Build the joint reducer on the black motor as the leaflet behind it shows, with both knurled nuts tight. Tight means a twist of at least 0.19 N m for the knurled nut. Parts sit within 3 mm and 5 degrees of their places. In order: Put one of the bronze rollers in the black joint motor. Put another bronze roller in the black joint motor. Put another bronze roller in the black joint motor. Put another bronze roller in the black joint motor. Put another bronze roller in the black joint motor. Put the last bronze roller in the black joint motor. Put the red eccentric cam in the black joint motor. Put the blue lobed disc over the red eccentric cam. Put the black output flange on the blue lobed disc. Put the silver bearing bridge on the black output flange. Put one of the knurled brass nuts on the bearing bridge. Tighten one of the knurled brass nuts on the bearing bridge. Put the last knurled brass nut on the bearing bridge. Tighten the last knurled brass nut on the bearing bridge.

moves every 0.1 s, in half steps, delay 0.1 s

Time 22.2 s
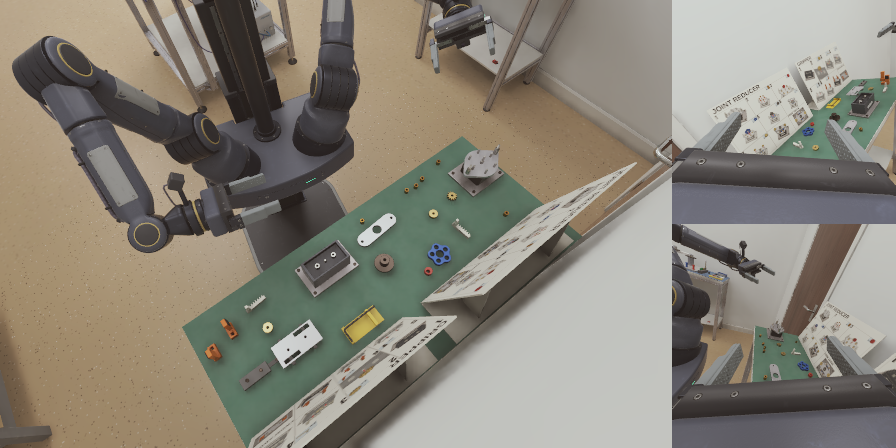C563 R462654343590507544542458420110e376606372 L566647424497507400410543505110e496636514

hold
B501495500
B502483500
R496500498 L496498498 B505468500
B507454500
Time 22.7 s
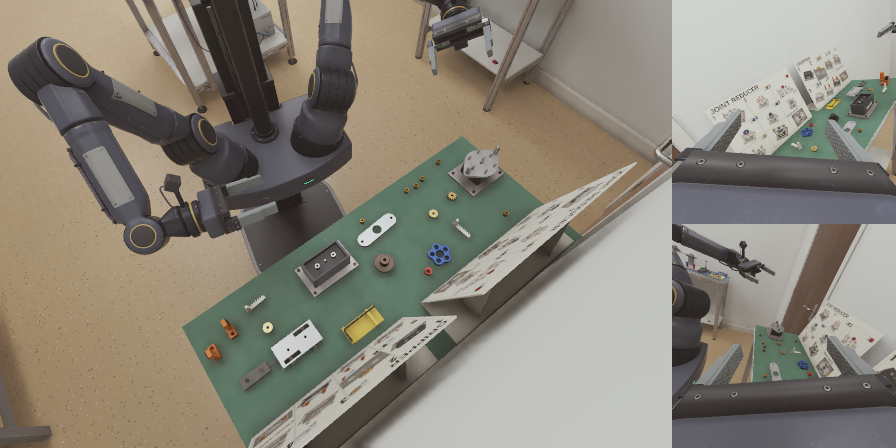C563 R459654341590508544542458420110e373606371 L563648422497507400410543505110e494636513

B508445500
B507445499
L501500502 B507450499
B506461500
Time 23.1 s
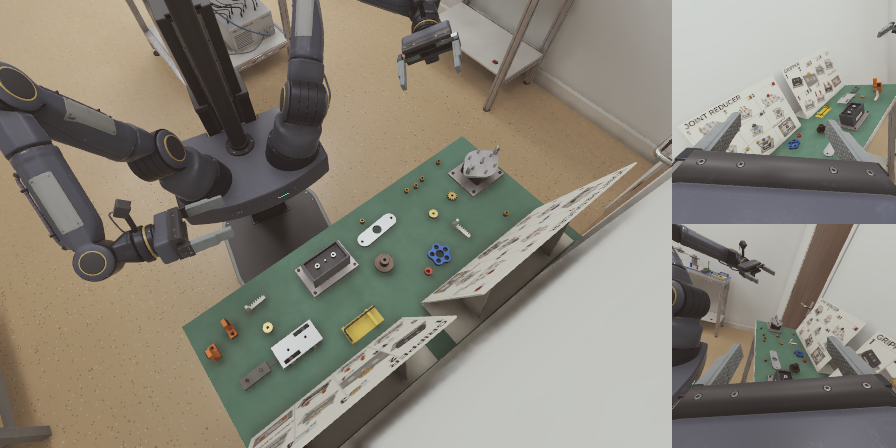C563 R440654328590507543542458420110e356606359 L543647409497507400410543506110e476636501

B504475500
hold
hold
hold
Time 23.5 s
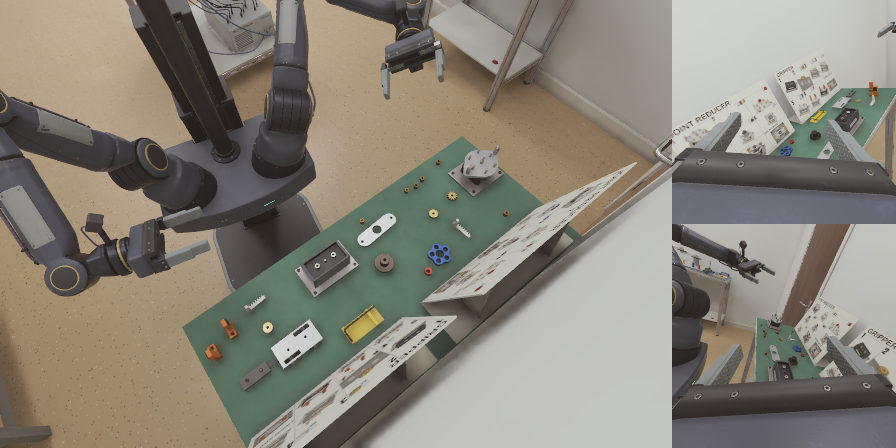C563 R432654323590507543542458420110e346606353 L536647404497507400410543505110e467636495

hold
hold
hold
hold
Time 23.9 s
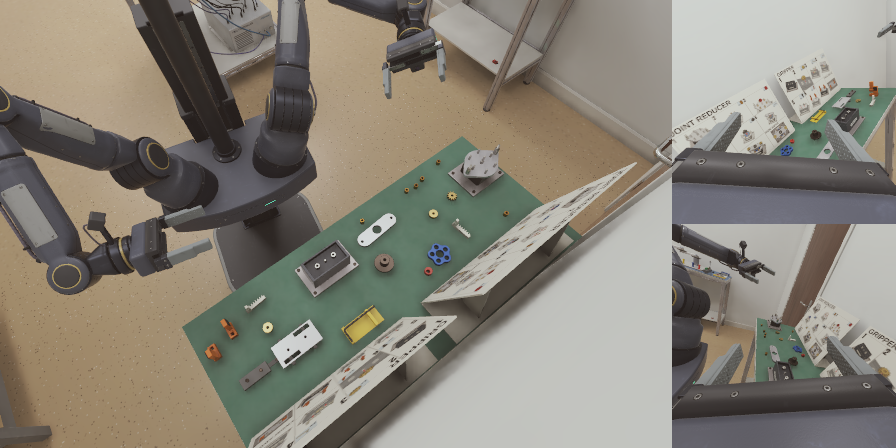C563 R433654324590507543542458420110e346606353 L536647404497507400410543506110e467636495

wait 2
L496500498503500495500
L491502495508502491500
L485504491511504486500
L483506488515504480500
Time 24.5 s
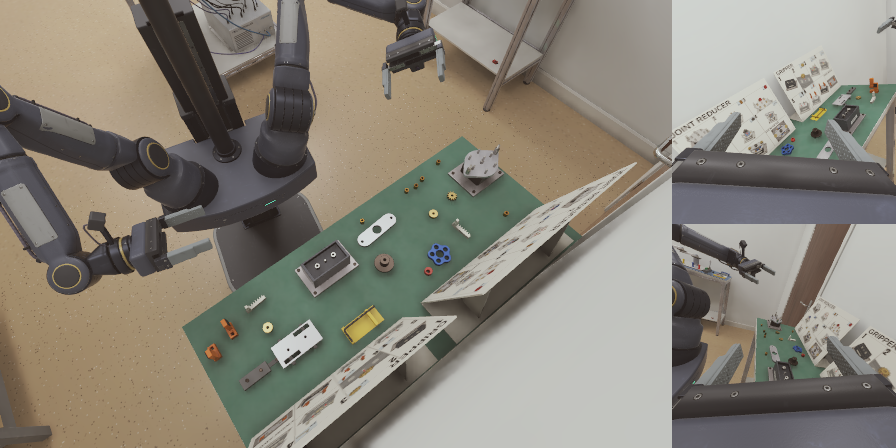C563 R433654324590507543542458420110e346606353 L536647404497509400411546507110e466636494

L479508486520506474500
L476512486524508470500e481468477
L473518483531510465500e479460471
L472524481535512461500e479460468
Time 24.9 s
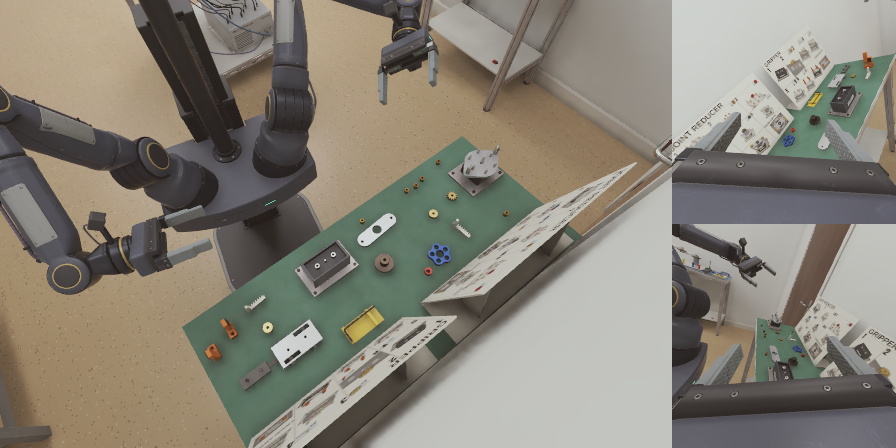C563 R433654324590507543542458420110e346606353 L532649401496523403421559518110e463631492

L472530481538516458500e481462467
L475536485543520458500e483458460
L476542486546526455500e483456454
L476550489549532455500e487454449
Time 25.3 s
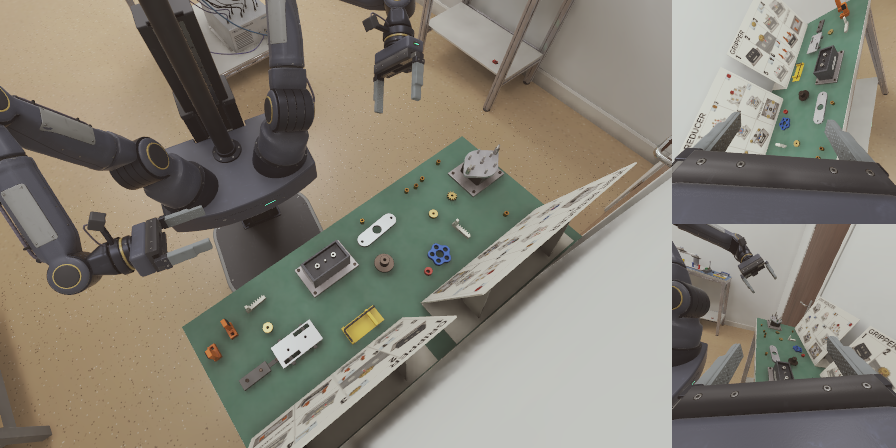C563 R433654324590507543542458420110e346606353 L526656397497550413444571543110e459623484

L479556494553536454500e489454445
L484558500557540456500e493454441
L487560506560546459500e498456437
L489562512561554464500e505458434
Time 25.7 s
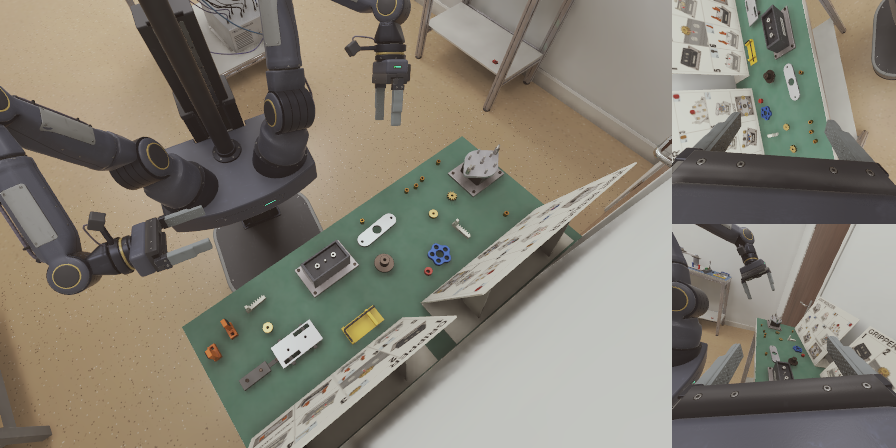C563 R433654324590507543542458420110e346606353 L522667396499579438482561578110e456614473

L494562518560560466500e511460432
L499562524561564471500e519464431
L503558526564568477500e526468430
L507554528561572484500e534474434
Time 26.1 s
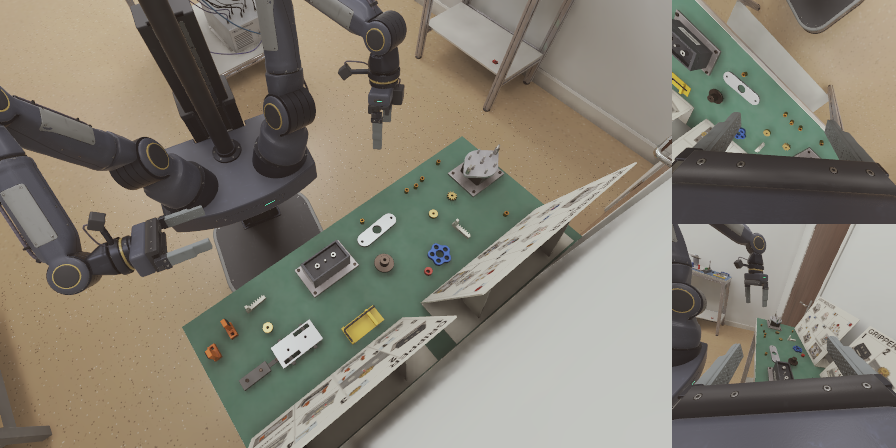C563 R433654323590507543542458420110e346606353 L521680399504597477531520593110e458605459

L510550528558576489500e542480438
L511548527556578496500e546484442
L516544523554580500500e554490446
L518542519551582505500e557496453
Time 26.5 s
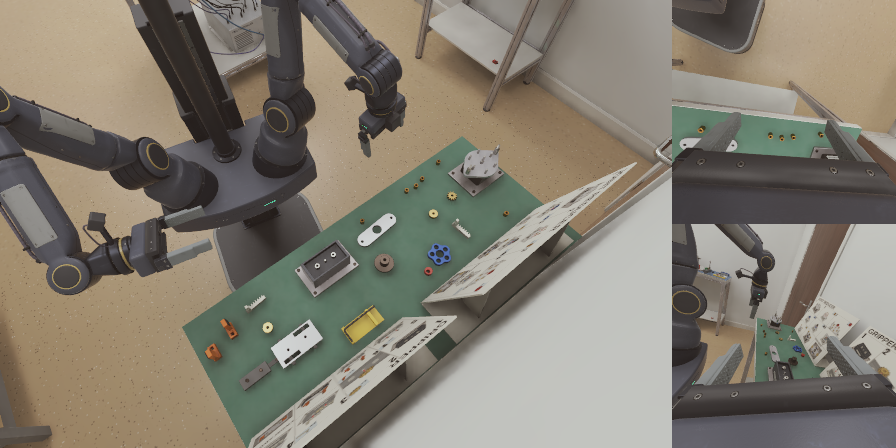C563 R433654323590507543542458420110e346606353 L523691405512598516575481563110e466601446

L520538512544582510500e561502464
L519538508541582513500e563506470
L521536501537582514500e565510478
L521534494531580513500e562516488
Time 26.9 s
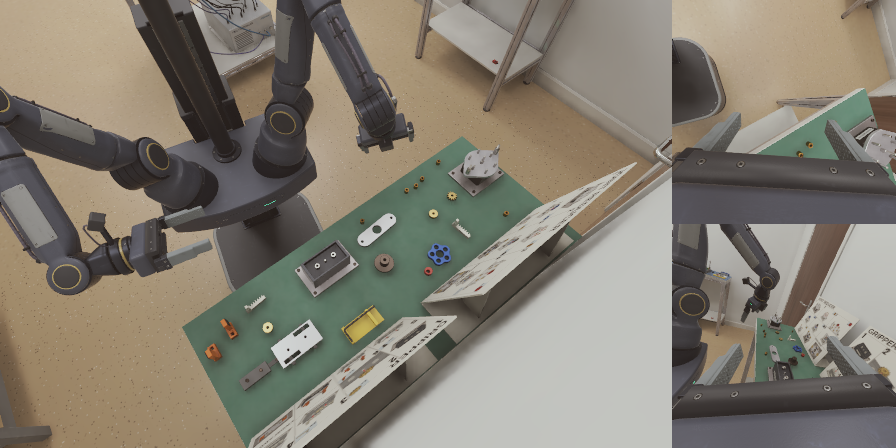C563 R433654323590507543542458420110e346606353 L527699407523590538597475502110e479601438

L521532485527576514500e562520496
L519528479523574512500e558524505
L520524476519570510500e554524513
L517520471515568509500e551526518
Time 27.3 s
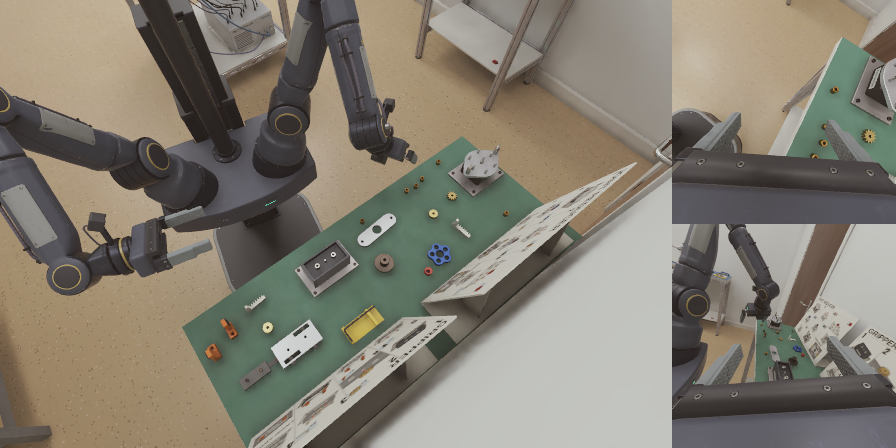C563 R433654323590507543542458420110e346606353 L532706404536584540583490446110e492605437

L515514467511564507500e545526523
L513510466508560504500e538528528
L515504465506556501500e535528531
L513498466503550497500e528526531
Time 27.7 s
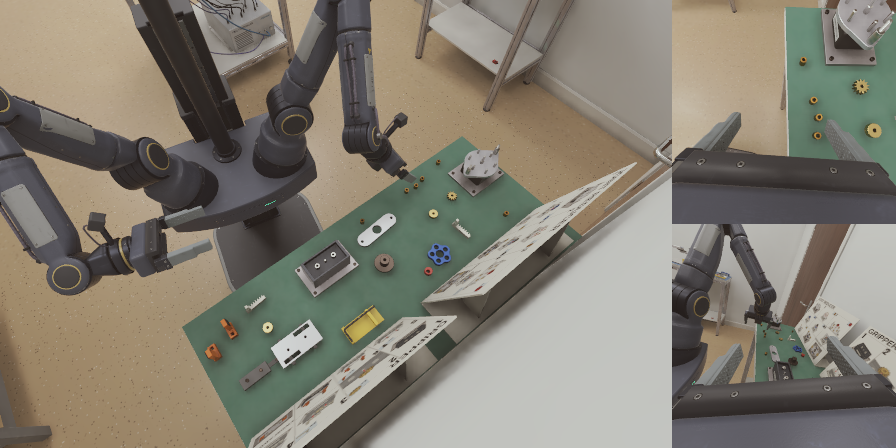C563 R433654323590507543542458420110e346606353 L535710397548583527549500413110e502611441

L513492469501546494500e523526535
L512488470499542493500e521526535
L511486473501536492500e519524533
L511482476501532492500e513520528
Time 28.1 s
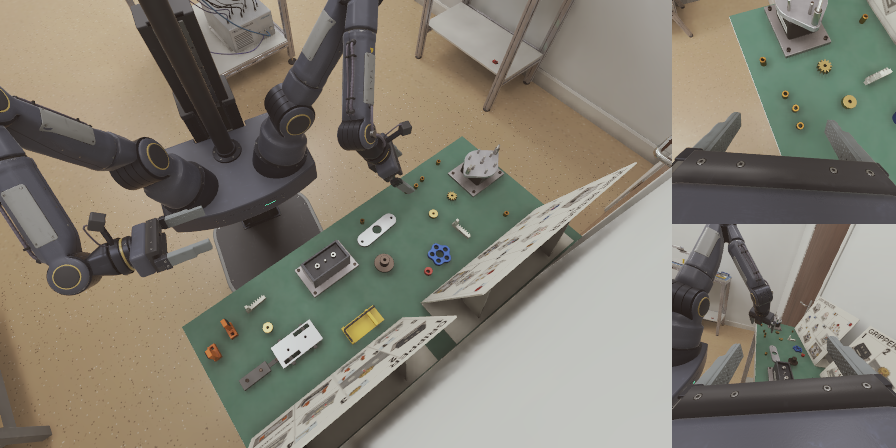C563 R433654323590507543542458420110e346606353 L538709390557581511517501402110e507616448

L509482480500528490500e507518528
L507480484498522491500e505516525
L507482487498518491500e505514522
L507484489498514491500e504512517
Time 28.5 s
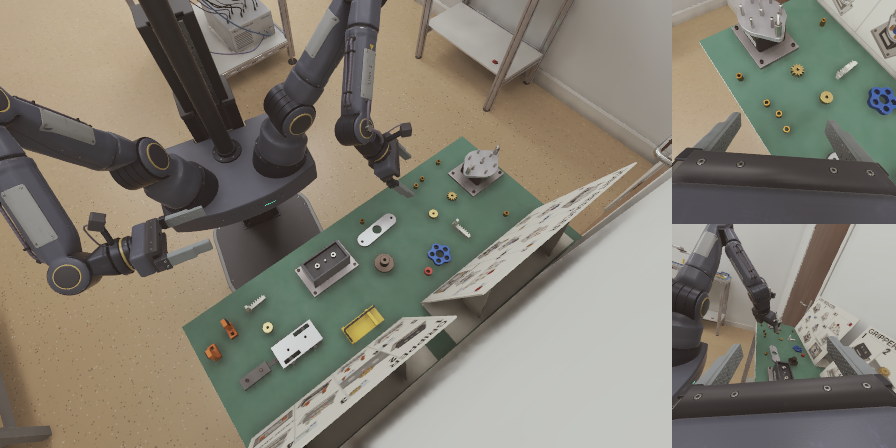C563 R433654323590507543542458420110e346606353 L540705386563578498497500400110e509620454

L503488495499510493500
L502492499499506496500
hold
L500498500
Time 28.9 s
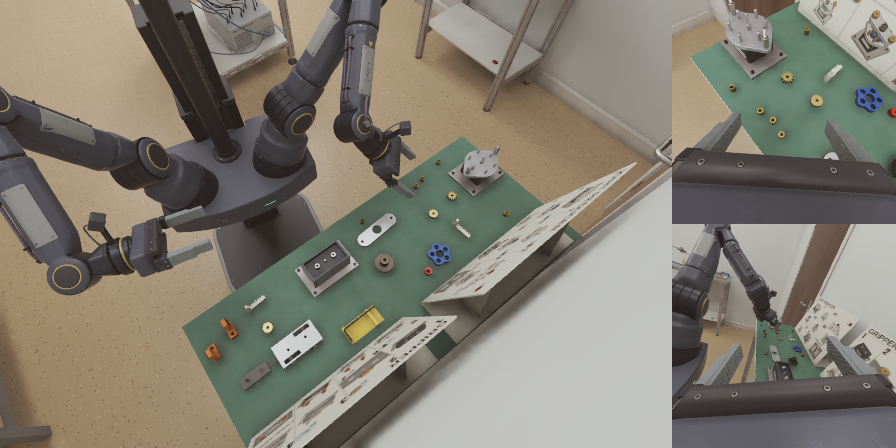C563 R433654323590507543542458420110e346606353 L542703384566575493489500401110e510622457

hold
hold
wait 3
L497498503
hold
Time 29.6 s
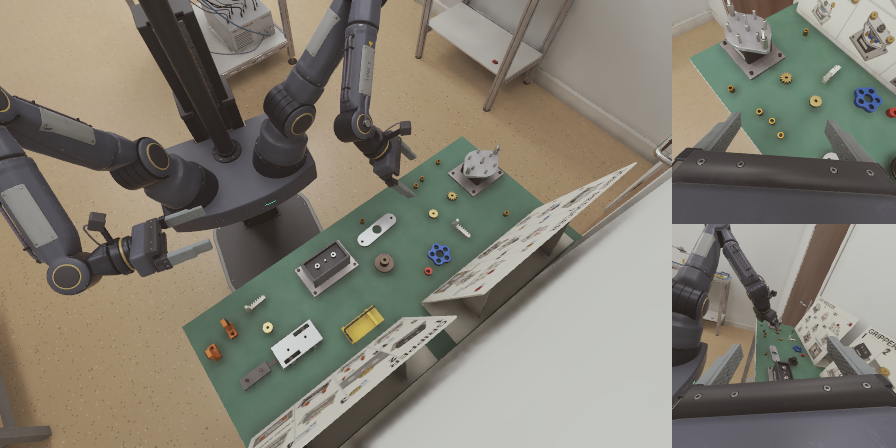C563 R433654323590507543542458420110e346606353 L542703384566574492489500401110e510622457

L497498503
hold
hold
L498514501500500500460
L500532503500500500460
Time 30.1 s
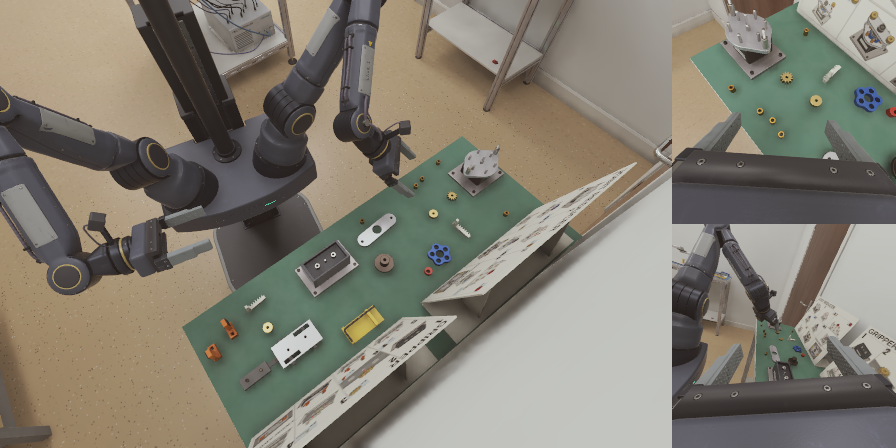C563 R433654323590507543542458420110e346606353 L541703384566574492489500401110e510622457

L500548503500502500460
L498554501e545528476
L498552501500500500460e552538478
L498546501500500500460e547540485
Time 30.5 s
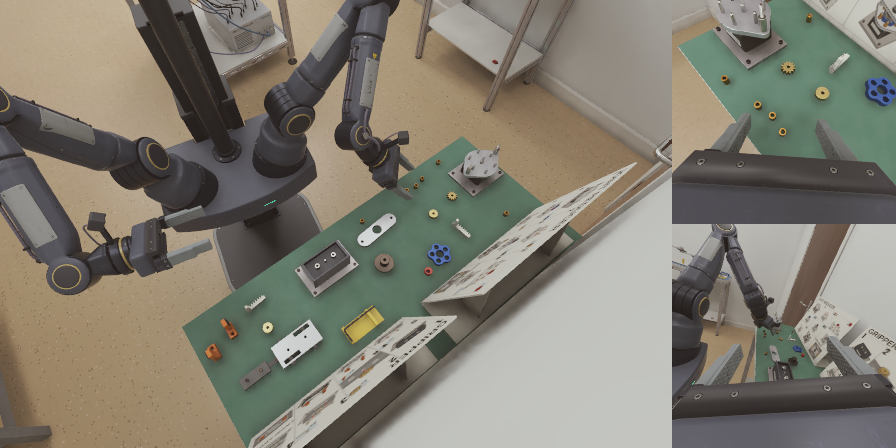C563 R433654323590507543542458420110e346606353 L542713384566574492488500401077e515624453

L498534501500500500460e535534489
L498526501500500500469
L498516501
hold
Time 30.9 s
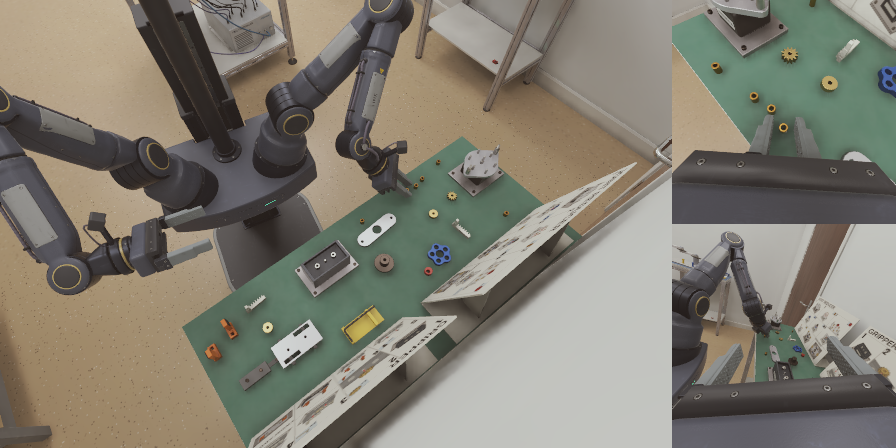C563 R433654323590507543542458420110e346606353 L542720384566574492488500401024e523632450

hold
L498496501500500500475
L498498501
hold
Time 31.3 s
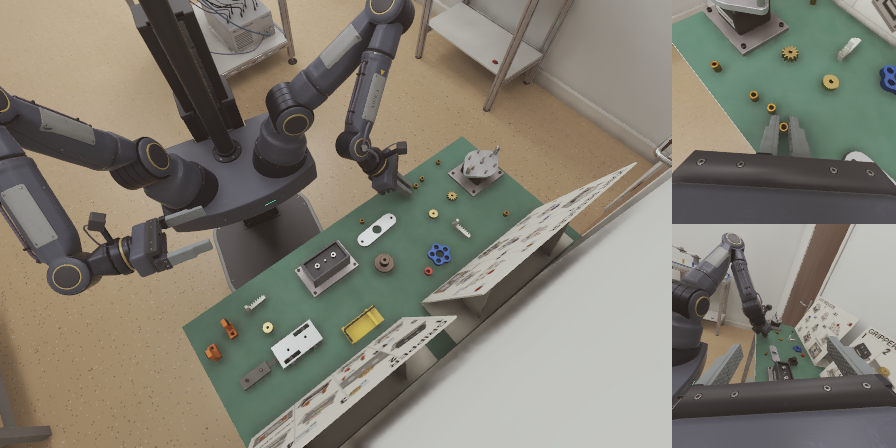C563 R433654323590507543542458420110e346606353 L542720384566574492488500401011e524632450

hold
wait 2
R484504493503508500500 L498482501
R468508480505516503500 L501464504
R451514468509522505500 L515454509e448456524
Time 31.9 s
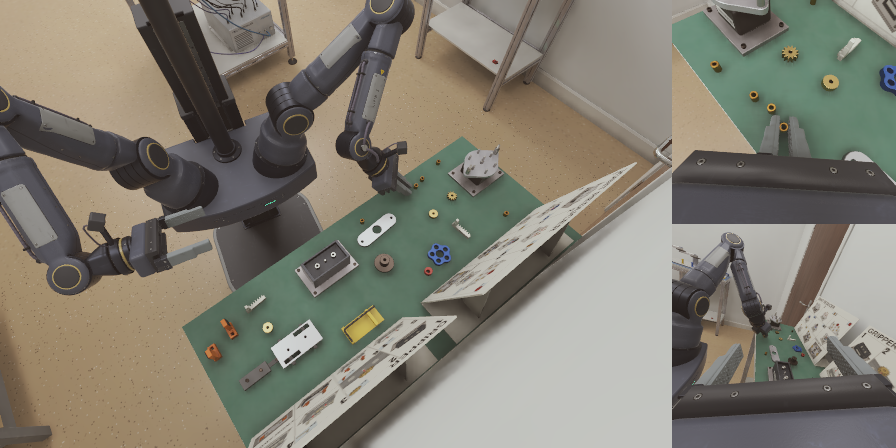C563 R432655323591507542541458419110e346606354 L542719384566575492488500401010e523631450

R440518461511526504500 L534454516e442462534
R435520455512532506500 L557456526e441472545
R432520455513534507500 L573456533e448484550
R431522453513534507500 L586456539e461498550
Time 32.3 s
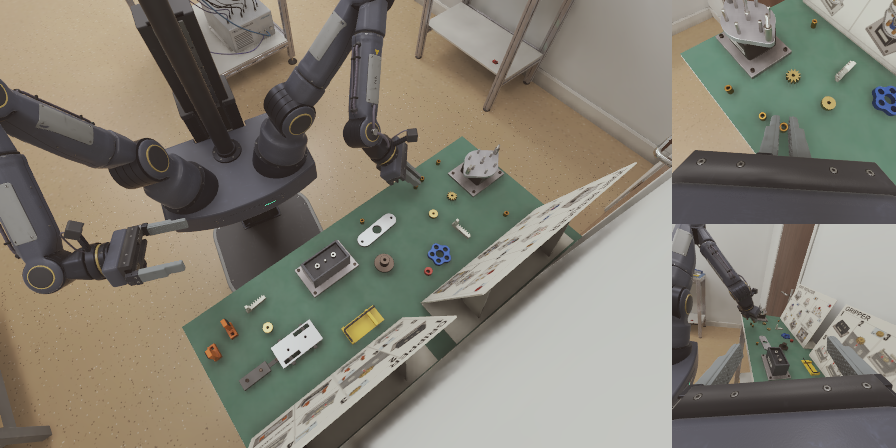C563 R421658315597508525526466410110e344605358 L548710387566575492488500401010e511623456

R431522453512532506500 L590458541
R430522451512532506500 L591460542
R430522451513534507500 L590464541
R427524451513534507500 L581472537500502497500
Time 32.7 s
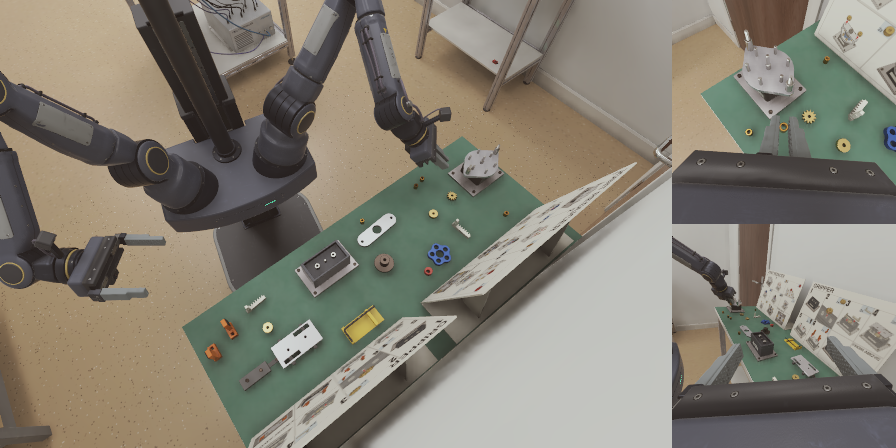C563 R406663305599511502505476403110e343604362 L567702395566575492488500401010e505623465

R429524454513532507500 L566488531e511524520
R432522455512532506500 L550502524
R439520460511530507500 L533514515500500500500
R449516466509524505500 L515510506
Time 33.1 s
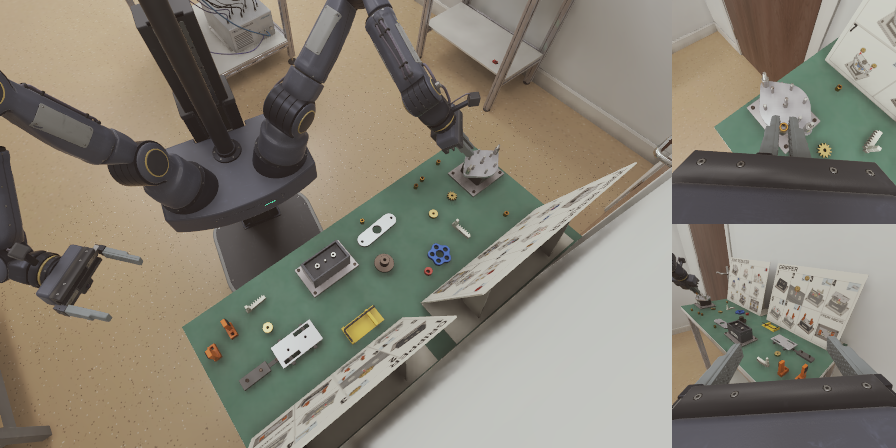C563 R392668295597516480483485403110e342604363 L581699401566574492487500401010e506628469

R463512476505516503500
R480506488503508500500
hold
L498500501
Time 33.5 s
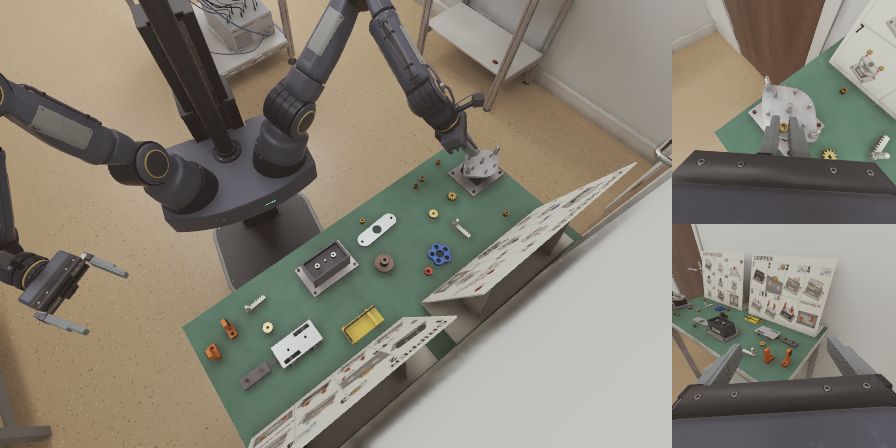C563 R384671290593520469471489405110e342604363 L583701402566574492487500401010e508629470

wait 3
R498498501
R497498503
hold
hold
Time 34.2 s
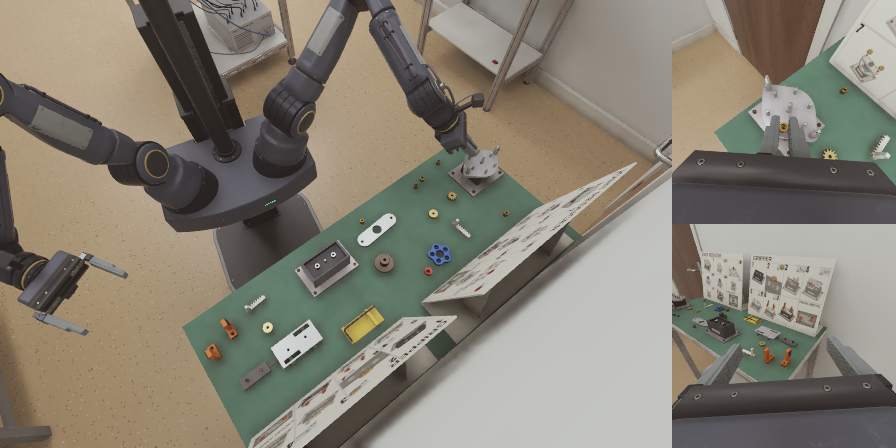C563 R384670290593520469470489405110e342604363 L583701402566574492487500401010e508629470

hold
L501506502
L504512502
L503516500
L500518500
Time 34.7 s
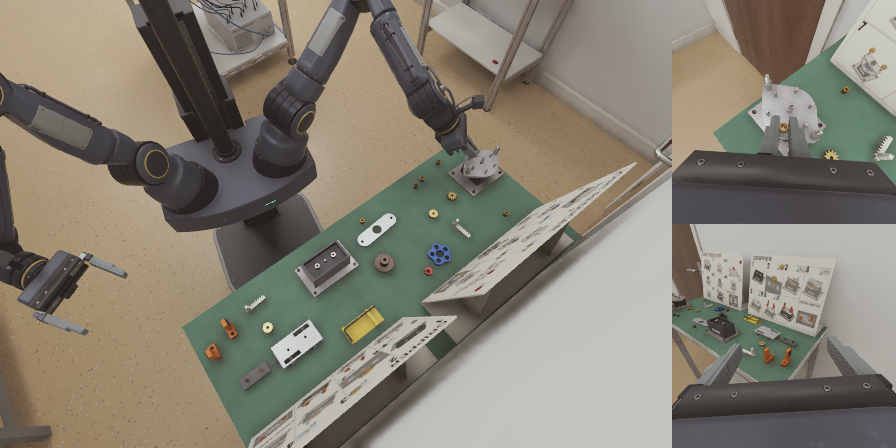C563 R384670290593520469470489405110e342604363 L584703402566574492487500401010e508630469

L498522501
L500518500
L498510501
hold
